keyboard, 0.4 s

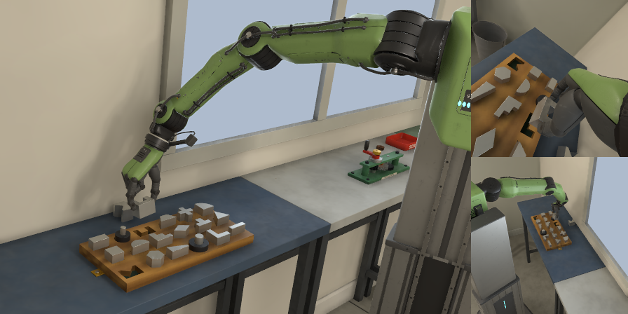R -153 672 1329, 9 99 7, -70 11 -70, 28, tips 15 17 125, 15 75 125, 7 45 62, -10 43 55. Camera 786, 4 37 93, 99 -12 0

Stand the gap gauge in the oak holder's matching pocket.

> x15
